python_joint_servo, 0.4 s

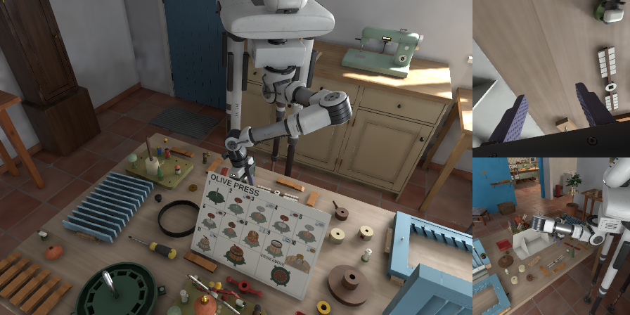R joints -23 108 109 134 96 80 20, 544 -167 92, 18 21 -96, -77 63 0, 66. Torso joints 683. Base. Camera 1385 -336 972, -76 11 -64, 13 99 2
arm.servo_j([-0.407, 1.876, 1.895, 2.341, 1.670, 1.392, 0.342])
arm.gripper.move(0.066)
torso.move(0.683)
base.move(0.000, 0.000, 0.000)

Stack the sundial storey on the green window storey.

arm.servo_j([-0.662, 1.889, 1.935, 2.301, 1.787, 1.419, 0.552])
torso.move(0.684)
